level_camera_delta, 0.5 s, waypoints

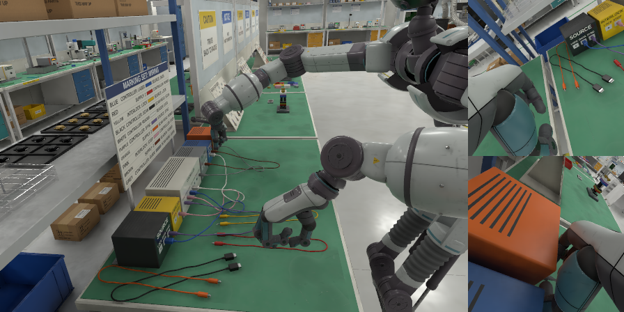R -105 634 1560, 1 100 0, 29 0 96, 13, tips 24 34 133, 26 80 135, 9 54 92. L 87 491 593, -1 100 -1, 100 1 3, 10, tips 24 -37 133, 26 -80 136, 8 -54 93. Base. Camera 675, -2 40 92, 100 5 0

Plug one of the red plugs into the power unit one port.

R506487500500500500498t500502500i500500500m500500500 L500500500500500500501t500500500i500500500m500500500 B500500500
